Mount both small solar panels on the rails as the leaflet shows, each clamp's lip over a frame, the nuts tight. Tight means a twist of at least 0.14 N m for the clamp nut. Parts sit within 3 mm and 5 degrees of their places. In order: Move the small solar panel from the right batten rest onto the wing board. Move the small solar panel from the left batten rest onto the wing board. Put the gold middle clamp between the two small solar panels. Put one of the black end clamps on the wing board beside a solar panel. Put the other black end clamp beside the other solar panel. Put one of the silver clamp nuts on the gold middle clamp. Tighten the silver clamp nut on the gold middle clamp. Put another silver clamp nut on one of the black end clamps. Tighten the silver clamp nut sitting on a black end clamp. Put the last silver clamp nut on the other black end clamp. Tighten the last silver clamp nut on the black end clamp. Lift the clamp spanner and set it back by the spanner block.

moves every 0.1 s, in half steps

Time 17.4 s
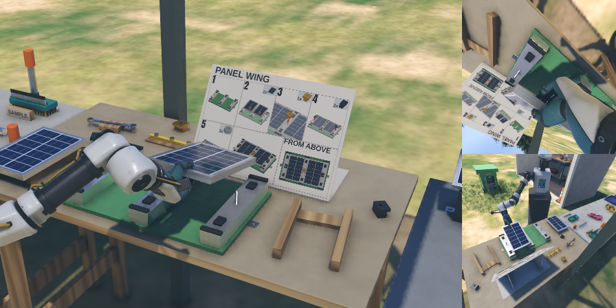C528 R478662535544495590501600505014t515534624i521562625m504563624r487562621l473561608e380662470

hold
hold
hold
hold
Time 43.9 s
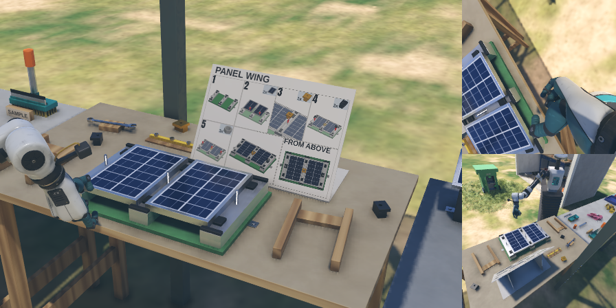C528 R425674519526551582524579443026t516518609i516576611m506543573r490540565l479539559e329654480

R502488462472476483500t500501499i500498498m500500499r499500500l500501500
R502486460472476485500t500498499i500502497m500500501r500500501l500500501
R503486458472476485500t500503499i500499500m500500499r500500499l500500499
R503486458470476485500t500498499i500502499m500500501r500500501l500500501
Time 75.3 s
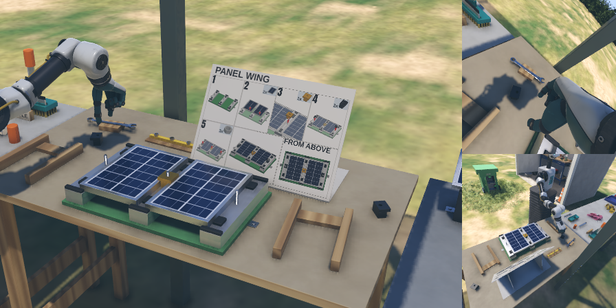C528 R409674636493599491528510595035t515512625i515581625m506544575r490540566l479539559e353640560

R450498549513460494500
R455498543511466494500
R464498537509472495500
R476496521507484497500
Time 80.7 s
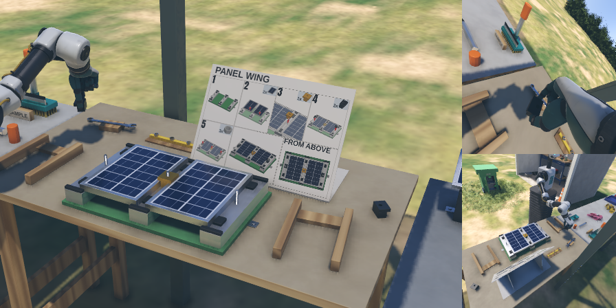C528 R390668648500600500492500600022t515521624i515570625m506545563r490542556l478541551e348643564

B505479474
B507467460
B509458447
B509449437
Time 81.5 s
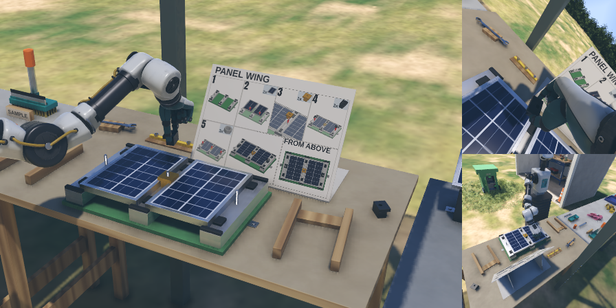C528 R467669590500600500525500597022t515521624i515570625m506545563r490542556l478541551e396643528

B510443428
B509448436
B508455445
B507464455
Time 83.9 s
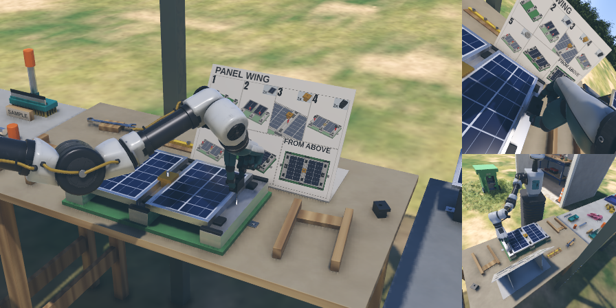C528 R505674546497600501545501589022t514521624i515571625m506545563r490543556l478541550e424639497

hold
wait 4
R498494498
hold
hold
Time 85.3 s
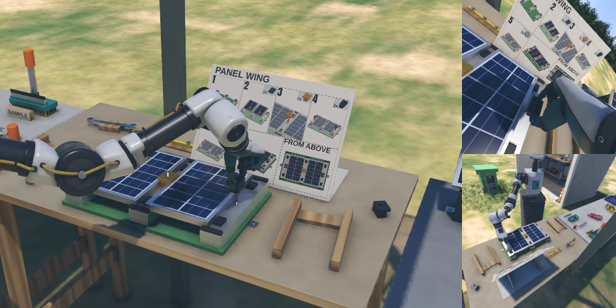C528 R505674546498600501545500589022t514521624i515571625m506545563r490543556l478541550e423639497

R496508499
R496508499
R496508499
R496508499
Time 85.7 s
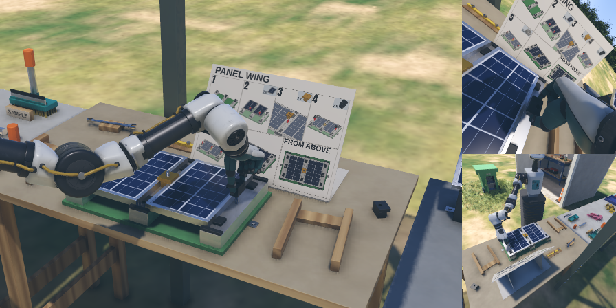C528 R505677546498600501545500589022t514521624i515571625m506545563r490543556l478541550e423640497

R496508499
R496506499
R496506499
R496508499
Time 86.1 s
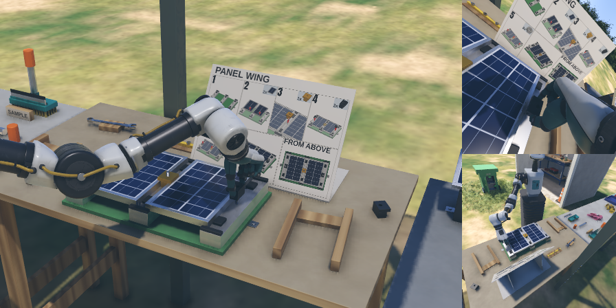C528 R505679546498600501545500589022t514521624i515571625m506545563r490543556l478541550e423641497

R496508499
R496508499
R496508499
R496508499
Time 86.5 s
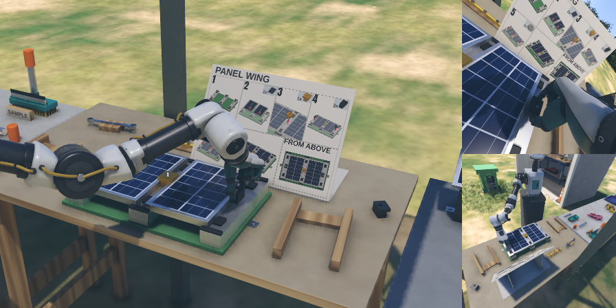C528 R505682546498600501545500589022t514521624i515571625m506545563r490543556l478541550e423641497

R496508499
R496508499
R496508499
R496508499
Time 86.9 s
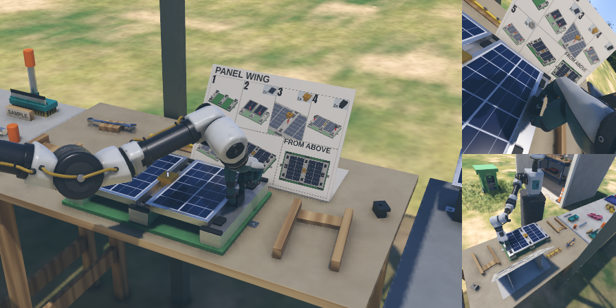C528 R505684546498600501545500589022t514521624i515571625m506545563r490543556l478541550e422641497

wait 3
Rt500508499i501493499
Rt500499500i500499500
Rt500498500i500502500
Rt500496500i500504500
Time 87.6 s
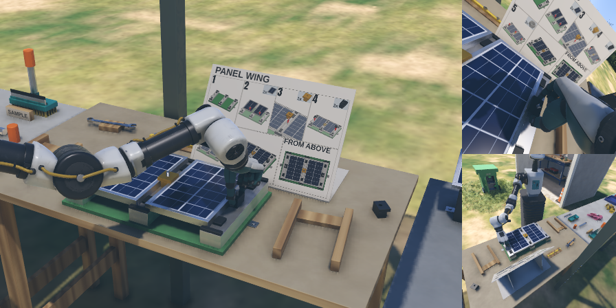C528 R505685546498600501545500589025t514519625i514573625m506545563r490543556l478541550e422642497

Rt500495500i500506500m500499503r500499502l500499501
Rm500500506r500498506l500499503
Rt501499500m500500506r500499504l501498506
Rm500500506r500499503
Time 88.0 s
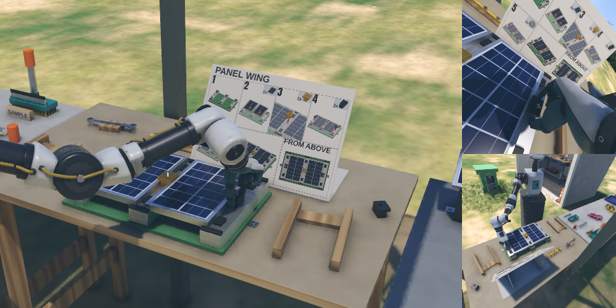C528 R505685546498600501545500589031t514515625i514578625m506544569r490541560l479539555e422642497

R496482499m500499505r500499505
R496460499498500500500m500499504l500500502
R494438499499496496500t500497500i500503500r500500504l500500502
R492428501497492493500
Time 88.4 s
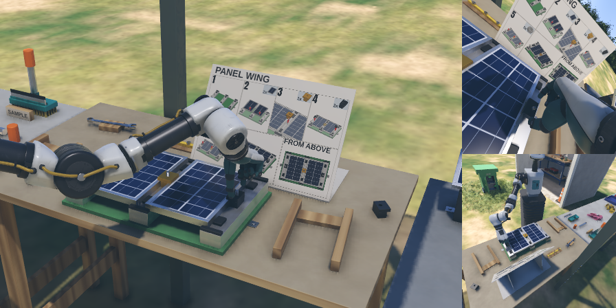C528 R505677546499600500543500590032t515514625i514579625m506543574r490540565l479539558e423641497

R490438500496484487500t500497500l500500502
R488454502493476481500
R484472499494470477500
R484478501494468475500
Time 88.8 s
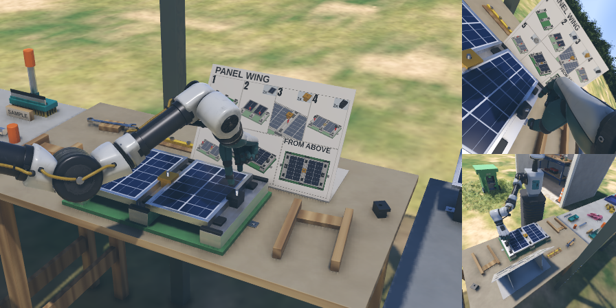C528 R504670546513599497528499596034t515513625i514581625m506543574r490540566l478539559e422642496

R486482500494472477500
R488484500495478481500
R492488501496486489500
R494492499499492496500
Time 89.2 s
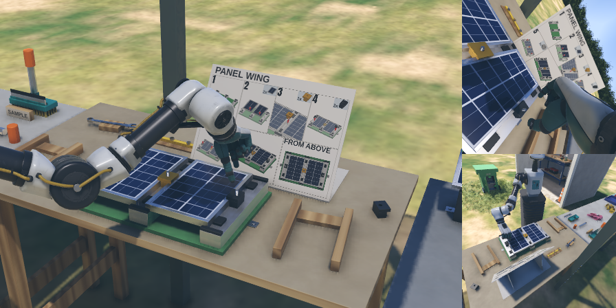C528 R503667546524597496515500599034t515513625i514581625m506543574r490540566l478539560e421646494

hold
R496498499
hold
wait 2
B500498501
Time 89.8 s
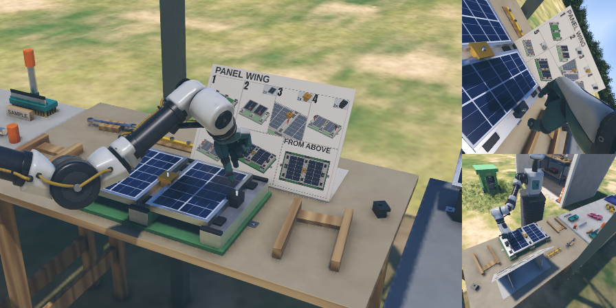C528 R502667546524597496514500599034t515513625i514581625m506543574r490540566l478539560e421646494

B502494502
B503487504
B505479507
B507471510
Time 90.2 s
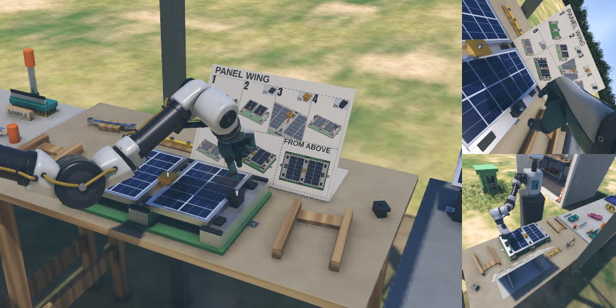C528 R506667546524597497513500599034t515513625i514581625m506543574r490540566l478539560e426645493

B509464512
B511458514
B512453516
B514447518
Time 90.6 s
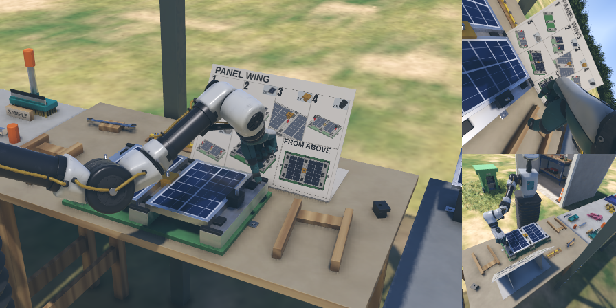C528 R519667545524597498509500600034t515513625i514581625m506543574r490540566l478539560e441645489

B515444520
B516439521
B516436522
B517434523
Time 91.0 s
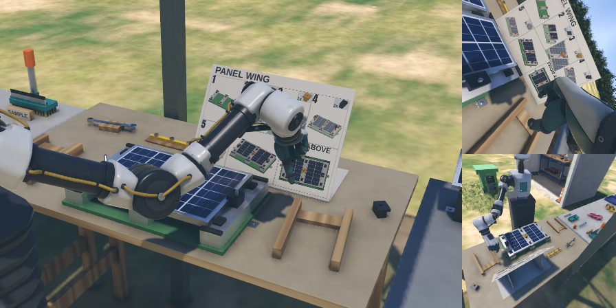C528 R539667546524597499503500600034t515513625i514581625m506543574r490540566l478539560e464645485

B518434523
B518434523
B517434522
B517435522
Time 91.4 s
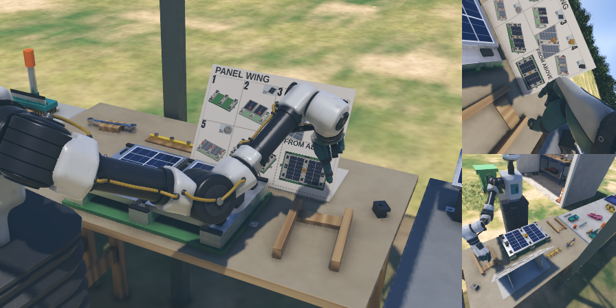C528 R560667548524597501497500600034t515513625i514581625m506543574r490540566l478539560e489645482

B516438521
B515441521
B514445519
B513449518
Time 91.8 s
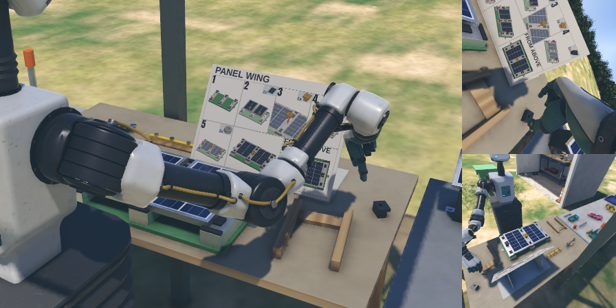C528 R580667550524597502491500600034t515513625i514581625m506543574r490540566l478539560e513646481

B512455515
B510460514
B509467511
B507474509
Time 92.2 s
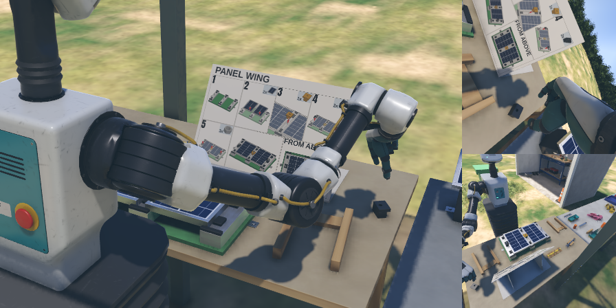C528 R592668553524597503487500599034t515513625i514581625m506543574r490540566l478539560e528646481

B505481506
B502488504
hold
hold
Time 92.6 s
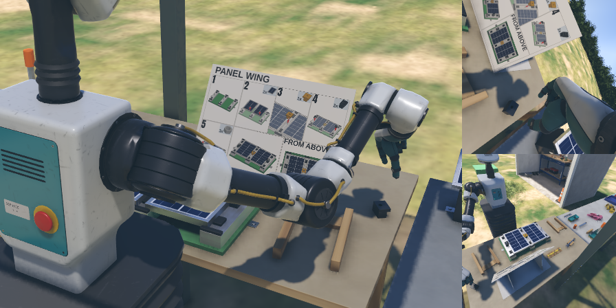C528 R597668554524597503485500599034t515513625i514581625m506543574r490540566l478539560e534646480

hold
hold
R502498498
hold
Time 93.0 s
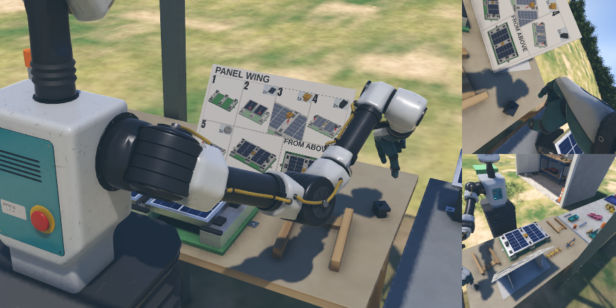C528 R597667554524597503485500599034t515513625i514581625m506543574r490540566l478539560e534645481

hold
hold
hold
hold
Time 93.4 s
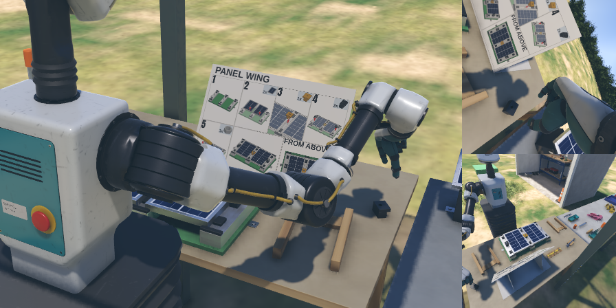C528 R597667554524597504486500599034t515513625i514581625m506543574r490540566l478539560e534645480

hold
R494528499
R492562501
R490590500
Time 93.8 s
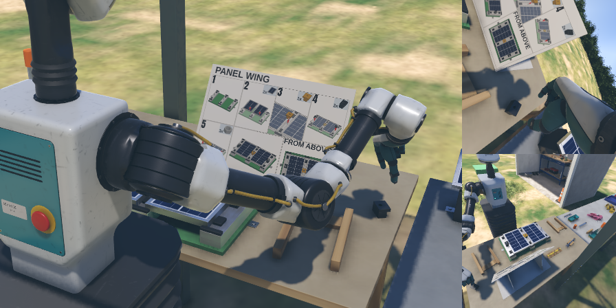C528 R596673554524597503486500599034t515513625i514581625m506543574r490540566l478539560e533648480

R492588501
R492582499
R494566499
R496536499
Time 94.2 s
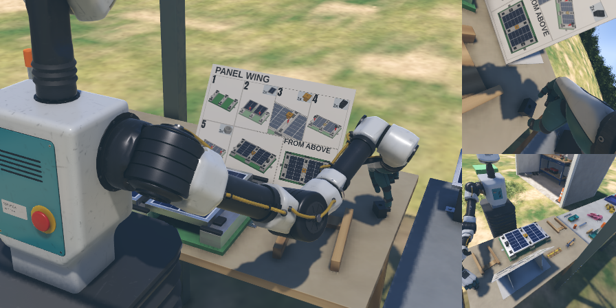C528 R596688554524597503485500599034t515513625i514581625m506543574r490540566l478539560e530653478

hold
R498496500
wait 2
R496498497
R496500497
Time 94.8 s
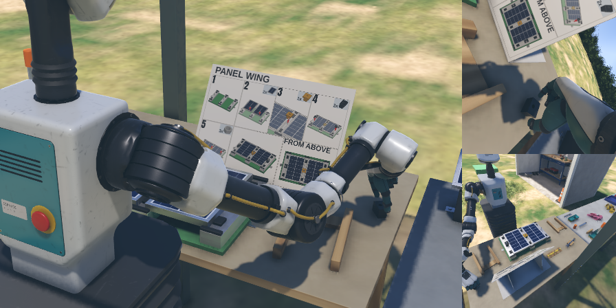C528 R596692554524597504485500599034t515513625i514581625m506543574r490540566l478539560e530653478

R496506497
R496510499
R496516499
R496514497t500506500i500495500
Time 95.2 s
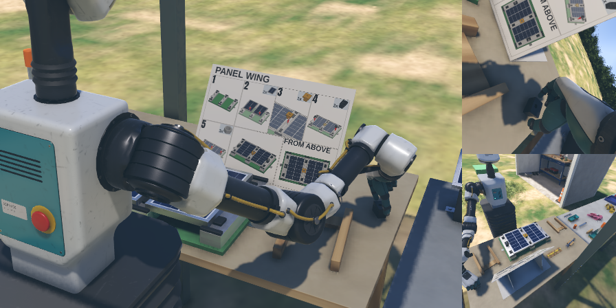C528 R595695554524597503485500599034t515513625i514581625m506543574r490540566l478539560e529654478

R496508497
Ri500495500
R498496500t500504500i500495500
Rt500504500i500495500
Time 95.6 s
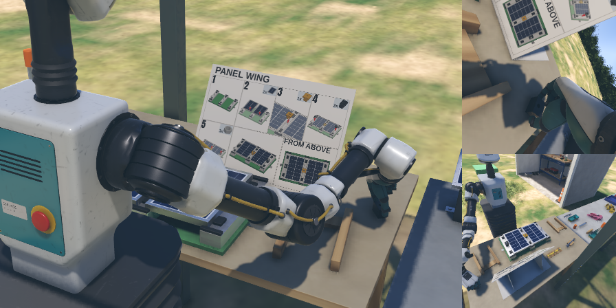C528 R595696554524597504485500599026t515518625i514576625m506543574r490540566l478539560e529654478

Rt500504500i500495500
Rt500505500i500497500
Rt500505499i501495499
Rt501510498i502489498m500500498r500500497l501500498
Rt501514497i502485497m500500497
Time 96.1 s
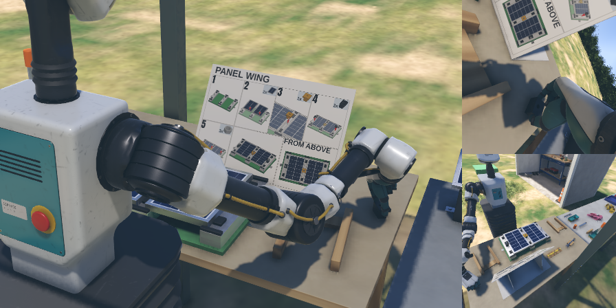C528 R596696554524597504485500599021t515521625i515572625m506543573r490540565l479539559e529654478

R496482499m500500497r500500497l501500497
R496460499t501515497i502484497m500500497r500500497l501500497
R496432499m500500497
R496410499m500500497r500500497l500500498
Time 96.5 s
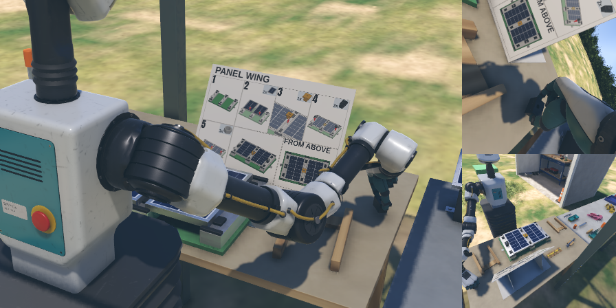C528 R595690554524597503485500599021t515521625i515571626m506543569r491540561l479539555e530653478

R489402494500506502500i501485496m500500497r500500497l500500498
R478402486500518502500
R467422479500530500500m500500497r499501497l500501498
R460444473500538500500
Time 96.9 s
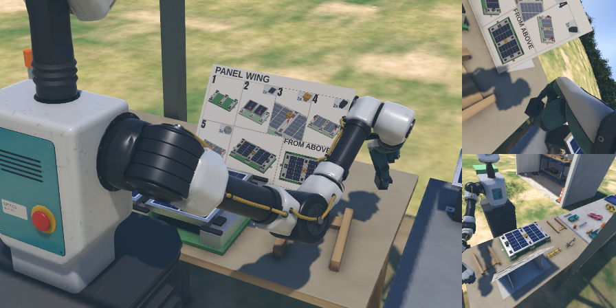C528 R592672552524597501496500600021t515521625i514571625m507543566r490540558l479539553e530654476

R456466473500542500500
R458474473500542500500m500501498r500501499l500501499
R458478473500542500500
R458478473498540500500
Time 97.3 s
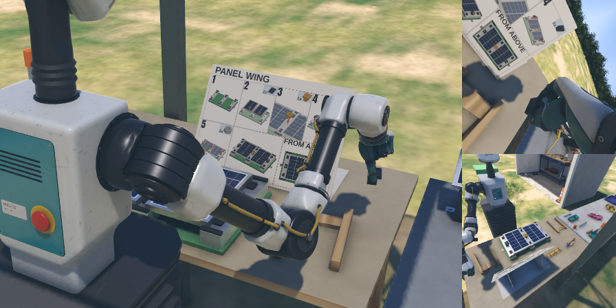C528 R584667546524597495525499597021t515521625i514571625m507544563r490541557l478541552e525661473

R458478473498540500500m500501499r500502499l500501499
R458478473498542500500
R460478473500542500500
R460480473500540500500
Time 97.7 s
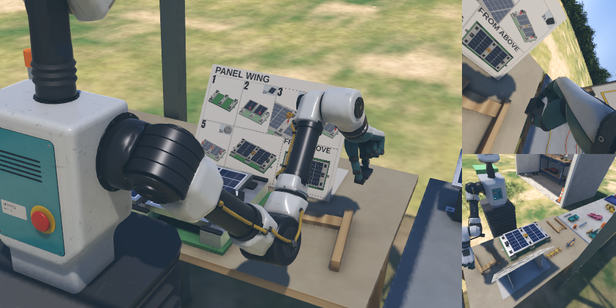C528 R577664541522597489548499588022t515521625i514571625m506545562r490543556l478542551e518666476

R465482478498532500500
R474486484498524502500
R483488491498514502500
hold
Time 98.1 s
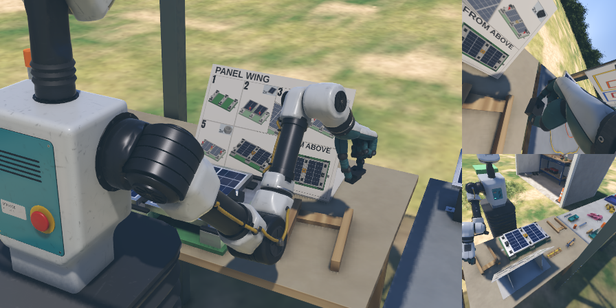C528 R571661537518597485565500576022t515521625i514571625m506545562r490543556l478542551e513667479

hold
hold
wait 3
R498498500
hold
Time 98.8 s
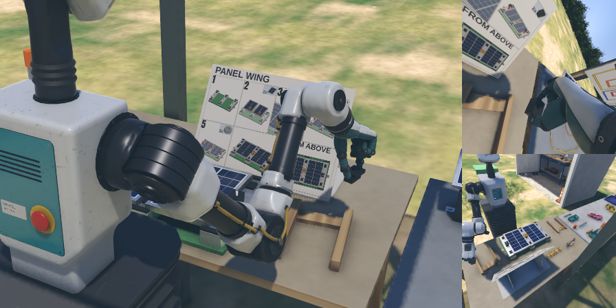C528 R571661537518597484566500575022t515521625i514571625m506545562r490543556l478542551e512667480

hold
hold
hold
B499503501
B498510503
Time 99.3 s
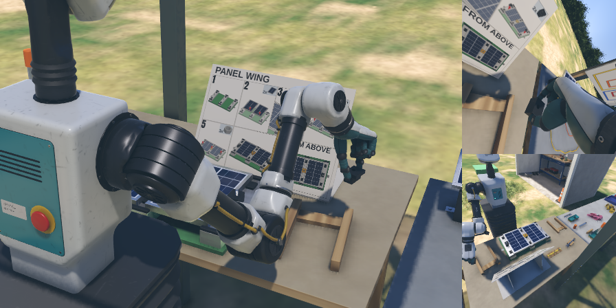C528 R571662537518597484565500576022t515521625i514571625m506545562r490543556l478542551e512667480

B497517505
R489492502500500498500 B495524507
B493531510
R496494499 B492538512
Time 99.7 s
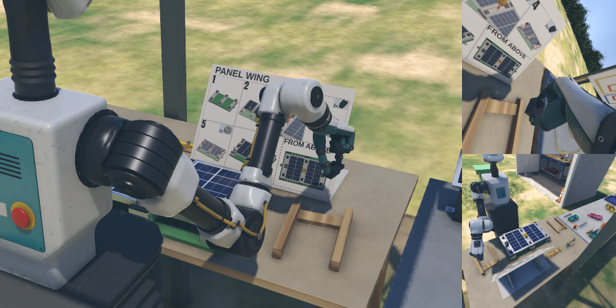C528 R558661543519597485564500577022t515521625i514571625m506545562r490543556l478542551e501667484

B491544513
B489549514
B488554516
B487558518
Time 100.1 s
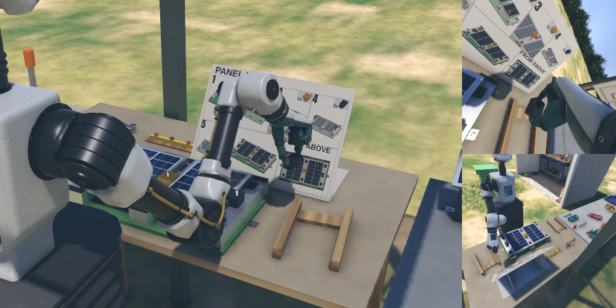C528 R537661552519597485561500579022t515521625i514571625m506545562r490543556l478542551e481667492

B486562519
B486563519
B486566520
B485566520
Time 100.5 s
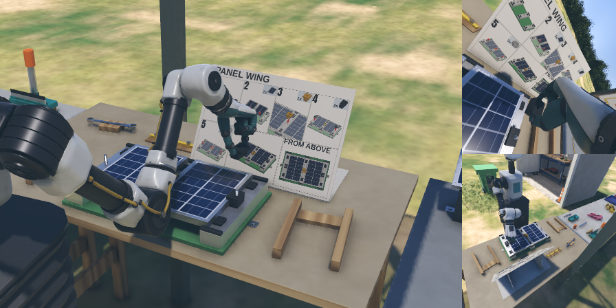C528 R506661564520597487556500583022t515521625i514571625m506545562r490543556l478542551e454667500

B485567521
B485566520
B485566520
B486563519
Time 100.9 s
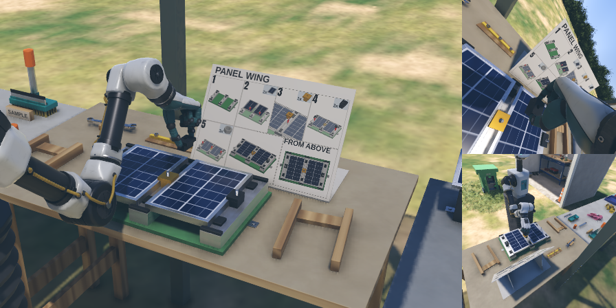C528 R468661575521597488551500586022t515521625i514571625m506545562r490543556l478542551e424667507

B487560518
B488555517
B488551516
B490546514
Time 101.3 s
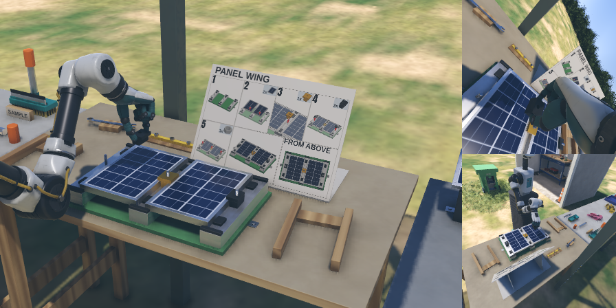C528 R440661582521597489547500588022t515521625i514571625m506545562r490543556l478542551e398667512

B491541512
B493535510
B494528509
B496521507
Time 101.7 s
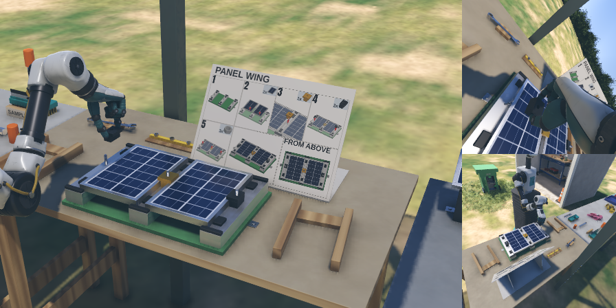C528 R423661586522597489544500590022t515521625i514571625m506545562r490543556l478542551e382667515

B497514504
hold
hold
hold
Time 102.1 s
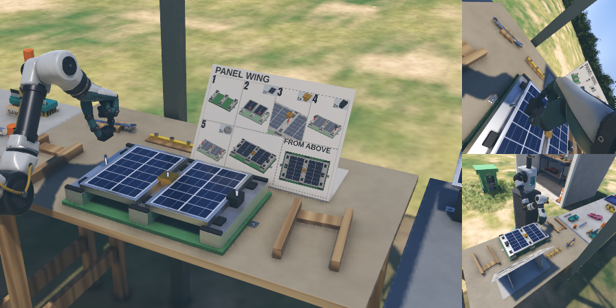C528 R420661586522597490544500590022t515521625i514571625m506545562r490543556l478542551e378667515

hold
hold
hold
hold
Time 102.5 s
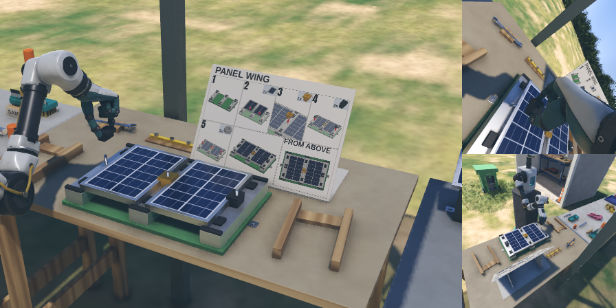C528 R420661586522597490544500590022t515521625i514571625m506545562r490543556l478542551e377667516

hold
hold
R491522507
R484548514500498498500
